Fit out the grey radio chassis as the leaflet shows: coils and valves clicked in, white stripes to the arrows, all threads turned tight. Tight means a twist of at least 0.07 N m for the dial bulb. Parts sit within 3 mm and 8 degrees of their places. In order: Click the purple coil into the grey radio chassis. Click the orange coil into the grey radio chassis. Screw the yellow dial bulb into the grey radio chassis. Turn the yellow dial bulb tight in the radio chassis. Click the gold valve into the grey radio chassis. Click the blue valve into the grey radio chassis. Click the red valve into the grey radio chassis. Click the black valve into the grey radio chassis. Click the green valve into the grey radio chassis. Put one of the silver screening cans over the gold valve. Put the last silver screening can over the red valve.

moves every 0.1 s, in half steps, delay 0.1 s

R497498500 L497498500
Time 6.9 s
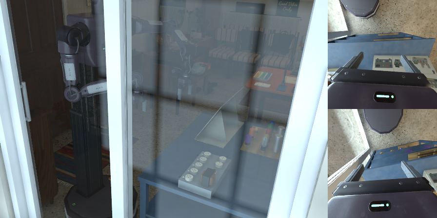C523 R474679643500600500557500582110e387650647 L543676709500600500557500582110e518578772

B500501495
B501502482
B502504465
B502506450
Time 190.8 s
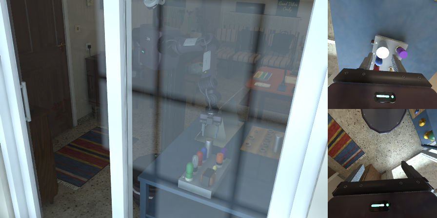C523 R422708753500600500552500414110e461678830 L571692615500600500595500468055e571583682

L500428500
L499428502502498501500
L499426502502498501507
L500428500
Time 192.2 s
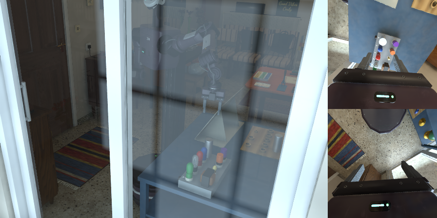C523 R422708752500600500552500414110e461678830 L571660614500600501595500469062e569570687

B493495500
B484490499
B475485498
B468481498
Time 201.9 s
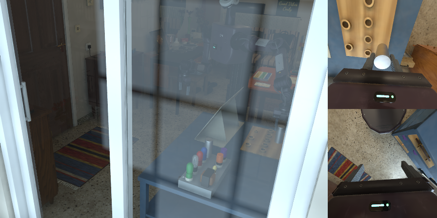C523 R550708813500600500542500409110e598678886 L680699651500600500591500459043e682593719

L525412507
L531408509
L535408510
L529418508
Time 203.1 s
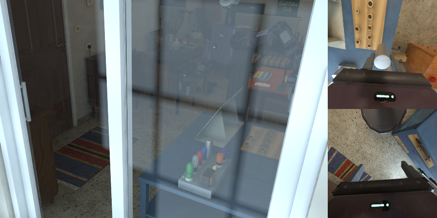C523 R550708813500600500542500409110e598678886 L690653653500600500591500459043e683569728

L499460504e478478503
L502478504
hold
hold
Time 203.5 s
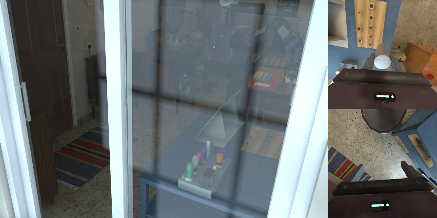C523 R550708813500600500542500409110e598678886 L690643653500600500591500459043e679563729

hold
hold
hold
hold
L501498506
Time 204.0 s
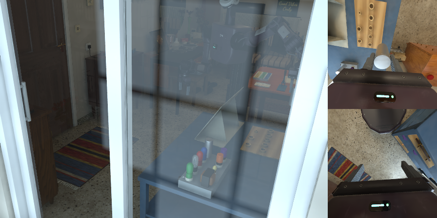C523 R550708813500600500542500409110e598678886 L690643653500600500591500459043e679564729

hold
hold
hold
B503496500
B509489500
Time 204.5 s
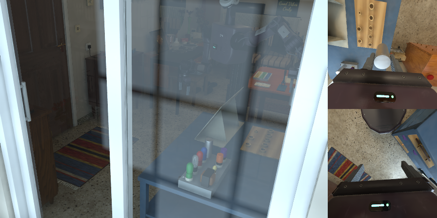C523 R550708813500600500542500409110e598678886 L690643653500600500591500459043e679563729

B516480500
B523472500
B528466499
B533460499
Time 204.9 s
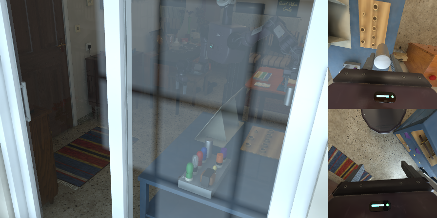C523 R544707816500600500542501409110e589678890 L685643656500600501591500459043e671563735

B536455499
B539452500
B541450500
B542449500
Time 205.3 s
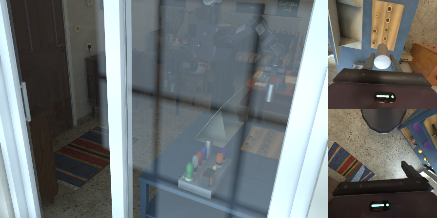C523 R518708829500600500542500409110e566678901 L658643668500600500591500459043e648563745

B542449499
B541450499
B538453499
B534458499
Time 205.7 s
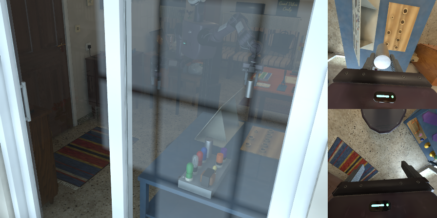C523 R492708842500600500542500409110e540678914 L631643681500600500591500459043e621563757

B530463500
B526469500
B520475500
B514483500
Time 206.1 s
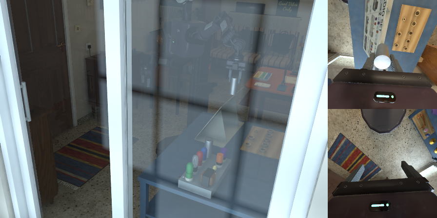C523 R472708851500600500542500409110e521678924 L612643690500600500591500459043e601564767

B507491500
B504499500
L506500502499500502500 B506505500
B513511500
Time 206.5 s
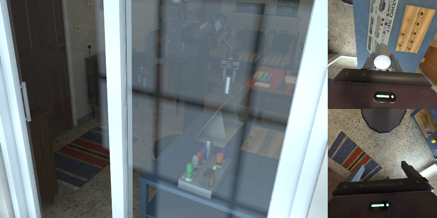C523 R466708854500600500542500409110e515678926 L606642693500600500591500459043e595564769

B520516500
B527520500
B533525500
B539529500
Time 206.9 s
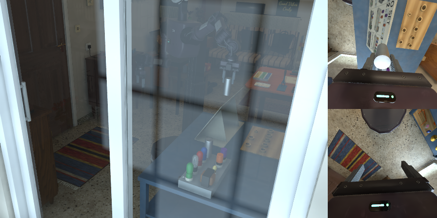C523 R464707847500600500542500409110e510678917 L604643686499600500591500459043e591564760

B543533500
B546536501
B550539501
B553541500
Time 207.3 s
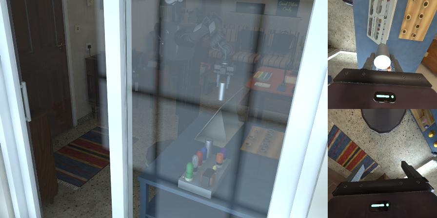C523 R451708824500600500542500409110e499678896 L591643663500600500591500459043e580564740

B554541500
B554542500
B554542501
B553541501
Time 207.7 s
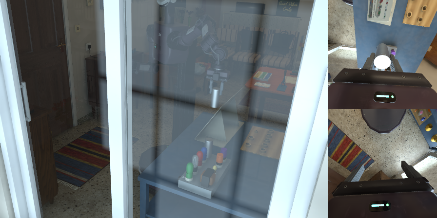C523 R437708797500600500542500409110e485678870 L577643636500600500591500459043e567563713

B552539500
B548537500
B544534500
B540531500
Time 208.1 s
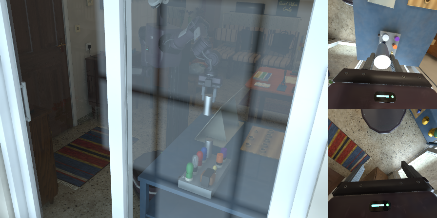C523 R424708771500600500542500409110e472678844 L564643611500600500591500459043e554563688

B535527500
B529522501
B522517501
B515512500
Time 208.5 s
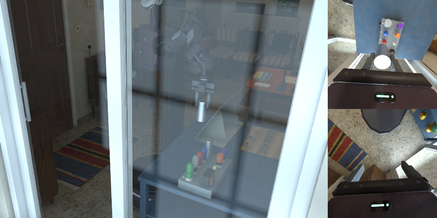C523 R414708754500600500542500409110e463678827 L555643593500600500591500459043e545563671

B509507500
L502496507
hold
hold
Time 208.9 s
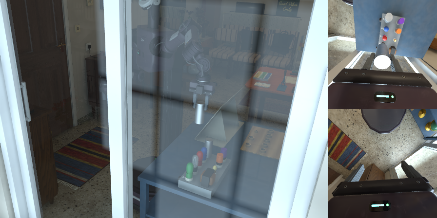C523 R412708749500600500542500409110e460678822 L553643588500600500591500459043e543563666

hold
hold
hold
hold
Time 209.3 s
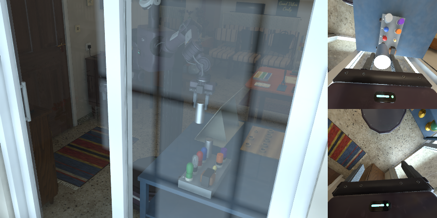C523 R412708749500600500542500409110e460678822 L553643589500600500591500459043e542563665

hold
hold
hold
L500520503
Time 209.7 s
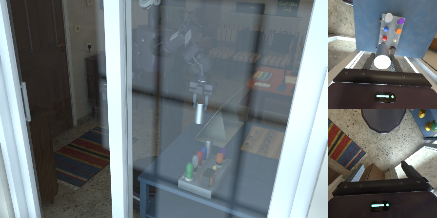C523 R412707749500600500542500409110e460678822 L553643588500600500591500459043e542563666

L502544504
L509564505500498500500
L518572504500496500500
L521572506500496500500
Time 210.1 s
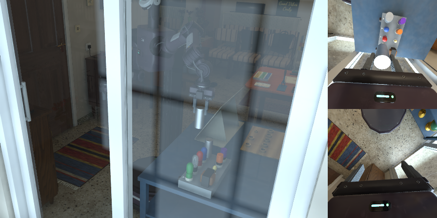C523 R412708749500600500542500409110e460678822 L553651589500600500592500460043e545567665

L518566506497496500500
L511562506498496499500
L505558507500498500500
L503558502
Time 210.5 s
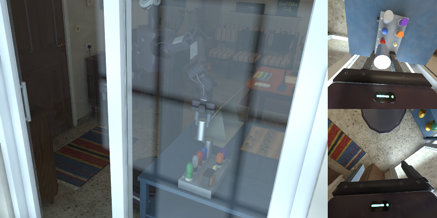C523 R412707749500600500542500409110e460678822 L557667589500600500593500463043e549575663

L502556501
L502548504
L503536505
L501520506
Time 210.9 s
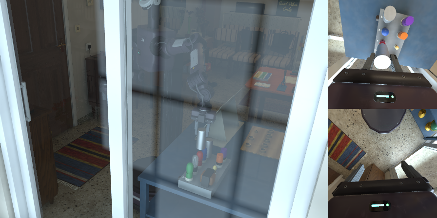C523 R412708749500600500542500409110e460678822 L557680589500600500593500463043e550582661

hold
L500498503
L500498503
hold
hold
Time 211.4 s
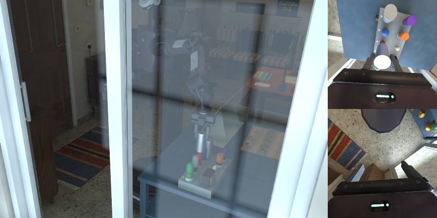C523 R412708749500600500542500409110e460678822 L557683589500600500593500463043e550583661

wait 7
L500498503
hold
L500498503
hold
hold
hold
hold
hold
L502508504
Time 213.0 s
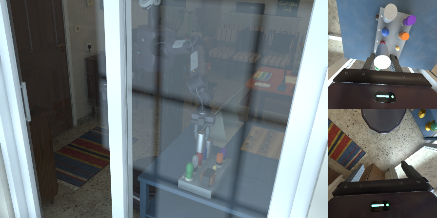C523 R412708749500600500542500409110e460678822 L557683589500600500593500463043e550583660

L503520505
L501530506
L502534504
L502538504
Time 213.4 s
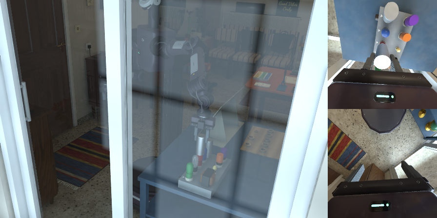C523 R412708749500600500542500409110e460678822 L557688589500600500593500463043e550585660

L500540503
L500534503
L499526504
L502512504
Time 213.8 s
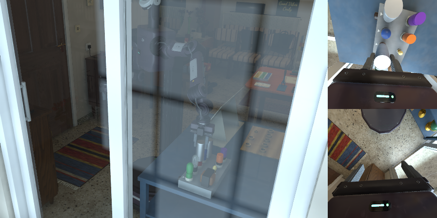C523 R412708749500600500542500409110e460678822 L557697589500600500593500463043e549590658

hold
hold
hold
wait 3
L500506503
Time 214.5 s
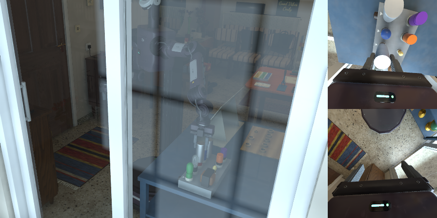C523 R412708749500600500542500409110e460678822 L557698589500600500593500463043e549591658

L500516503
L500518503
L500516503
L499516504
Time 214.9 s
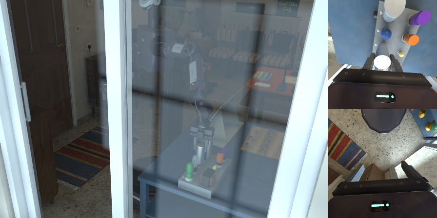C523 R412708749500600500542500409110e460678822 L557701589500600500593500463043e548592657

L499516504
L502516504
L502516501
L500516503
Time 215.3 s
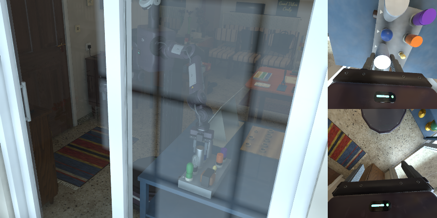C523 R412708749500600500542500409110e460678822 L557705589500600500593500463043e547594656

L500512503
L502506504
hold
hold
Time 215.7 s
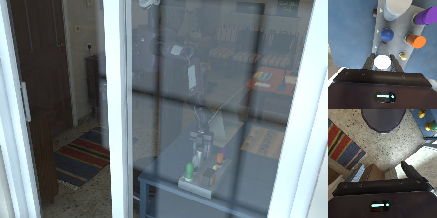C523 R412708749500600500542500409110e460678822 L557707589500600500593500463043e546596655

hold
L502504504500500500512
hold
hold
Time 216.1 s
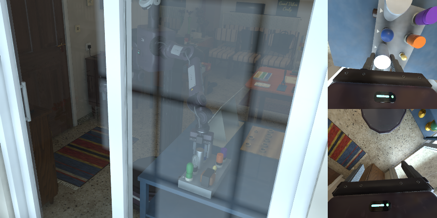C523 R412708749500600500542500409110e460678822 L557707589500600500593500463043e546596655

hold
hold
hold
hold
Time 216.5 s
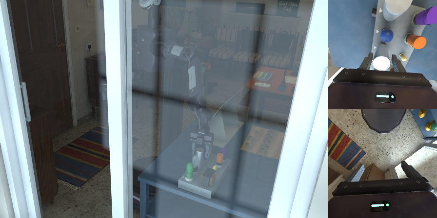C523 R412708749500600500542500409110e460678822 L558708589500600500593500463055e547596655

hold
hold
L500480503
L500458503
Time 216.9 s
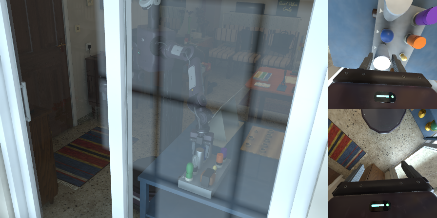C523 R412708749500600500542500409110e460678822 L557708589500600500593500463055e547596655

L502440504
L501430506
L499428512
L493432522500500500540
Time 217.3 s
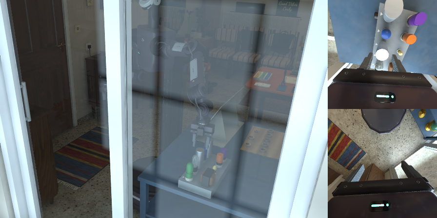C523 R412708749500600500542500409110e460678822 L557694589500600499593500463055e549590658

L484444543501500498540
L478454564500500500540
L476468573500500500540
L476478573502500501540
